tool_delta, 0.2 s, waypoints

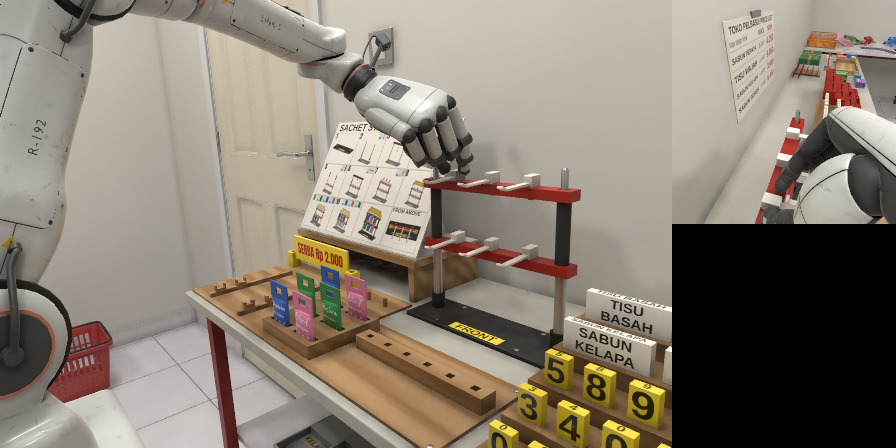R 191 98 823, 47 84 28, 56 -4 -83, 10, tips 22 44 176, 22 87 178, 9 64 89, -14 61 79, -31 60 72. Base. Camera 376, -1 22 97, 100 7 0

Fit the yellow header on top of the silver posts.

R498501481500500500498t500501500i499500500m500498510r501497509l500497507 B500500500
